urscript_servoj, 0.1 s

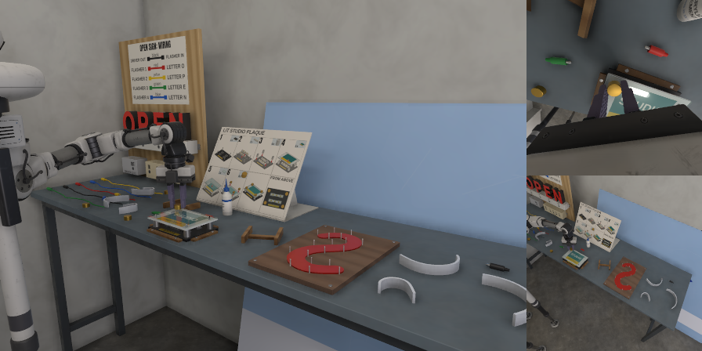R joints -14 95 79 113 -99 -98 65, 570 -304 58, 1 0 -100, 27 -96 1, 24. Torso joints 523. Base. Camera -463 -1050 406, 90 39 -21, 40 -92 -2
servoj([-0.2431, 1.6643, 1.3724, 1.9650, -1.7276, -1.7139, 1.1311])
rq_move(199)
set_torso([0.523])
set_base([0.000, 0.000, 0.0000])

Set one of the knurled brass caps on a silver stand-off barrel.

servoj([-0.2416, 1.6440, 1.3596, 1.9660, -1.7164, -1.7301, 1.6705])
rq_move(254)
